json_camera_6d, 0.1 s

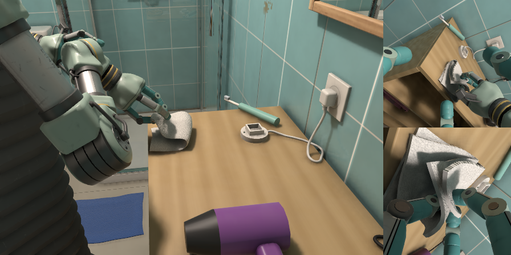R -75 -25 794, 72 55 42, 69 -66 -30, 7, tips 0 -8 146, 11 5 147, -7 13 145. L -272 -190 883, 95 23 22, 31 -83 -47, 89, tips 0 53 147, 46 -26 147, -45 -27 147. Camera 1288, -2 -86 -51
{"right": {"position": [-0.075, -0.025, 0.794], "rotation": [-0.115, -0.505, 0.856, 0.688, -0.661, -0.298], "gripper": 0.007, "thumb": [0.000, -0.008, 0.146], "index": [0.011, 0.005, 0.147], "middle": [-0.007, 0.013, 0.145]}, "left": {"position": [-0.272, -0.190, 0.883], "rotation": [-0.079, -0.511, 0.856, 0.308, -0.829, -0.467], "gripper": 0.089, "thumb": [0.000, 0.053, 0.147], "index": [0.046, -0.026, 0.147], "middle": [-0.045, -0.027, 0.147]}}

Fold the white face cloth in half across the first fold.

{"right": {"position": [-0.075, -0.023, 0.795], "rotation": [-0.113, -0.505, 0.856, 0.687, -0.662, -0.299], "gripper": 0.041, "thumb": [0.000, 0.025, 0.121], "index": [-0.028, -0.017, 0.108], "middle": [0.025, -0.015, 0.110]}, "left": {"position": [-0.272, -0.189, 0.883], "rotation": [-0.079, -0.512, 0.855, 0.309, -0.828, -0.468], "gripper": 0.090, "thumb": [0.000, 0.053, 0.147], "index": [0.046, -0.027, 0.147], "middle": [-0.046, -0.027, 0.147]}}
